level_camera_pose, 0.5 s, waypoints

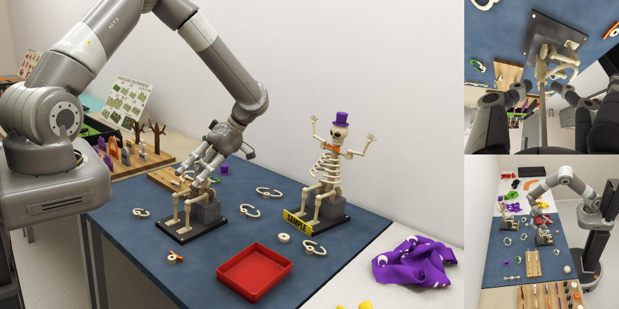R -60 445 998, -46 87 18, -45 -5 -89, 36, tips 0 -31 175, 30 124 158, 0 29 178, -30 121 161. Base. Camera 636, 2 37 93, 100 -5 0
R485611500454587518455495411036t500500500i500500500m500500500r500500500 B500500500

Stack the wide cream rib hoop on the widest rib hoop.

R505610508476597502472496404037i500501499m500501500r500505496
